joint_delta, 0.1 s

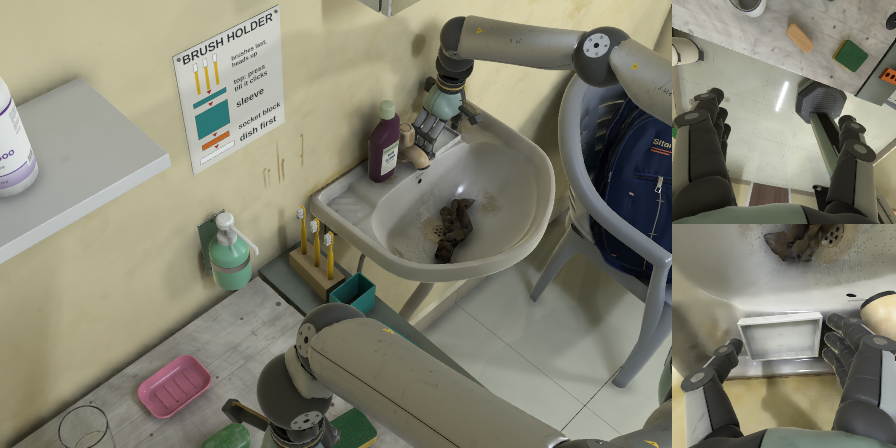R joints 91 27 -131 33 -61 33 30, 693 -450 117, 6 -1 -100, 25 97 1, 96, tips 0 -58 145, 23 56 146, 0 56 147, -23 55 147. L joints -18 133 9 109 -62 33 -142, 460 446 338, 0 0 -100, 0 -100 0, 126, tips 0 76 145, 23 -74 147, 0 -74 147, -23 -74 147. Torso joints 859. Base. Camera 233 755 1259, 34 -57 -75, -85 -53 1

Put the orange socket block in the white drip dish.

R500500500500500500500501t500500500i500500500m500500500r500501500 B500500500
